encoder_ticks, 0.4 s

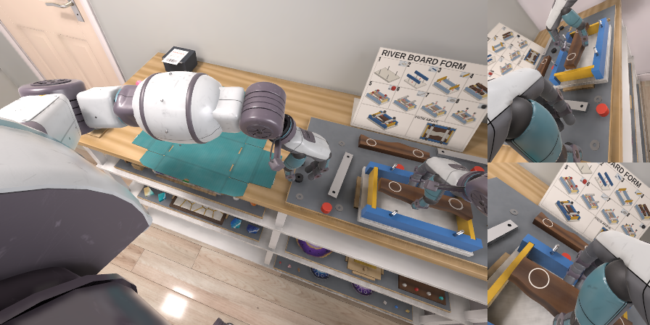R joints 51 52 -55 117 35 -69 45, 631 -185 98, 2 -1 -100, 98 22 2, 44, tips 21 23 153, 29 87 155, 5 88 155. L joints 54 57 -61 134 49 -65 27, 481 100 146, 0 0 -100, -71 70 0, 33, tips 21 -32 153, 30 -85 155, 6 -85 154. Torso joints 555. Base. Camera 108 40 675, 49 32 -81, 55 -84 0
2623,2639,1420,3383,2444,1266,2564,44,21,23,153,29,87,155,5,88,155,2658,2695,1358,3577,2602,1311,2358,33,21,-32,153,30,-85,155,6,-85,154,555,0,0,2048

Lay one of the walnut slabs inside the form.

2614,2637,1417,3377,2432,1276,2564,30,24,54,146,29,67,150,6,77,151,2658,2695,1358,3577,2602,1311,2358,33,21,-32,153,30,-85,155,6,-85,154,555,0,0,2048
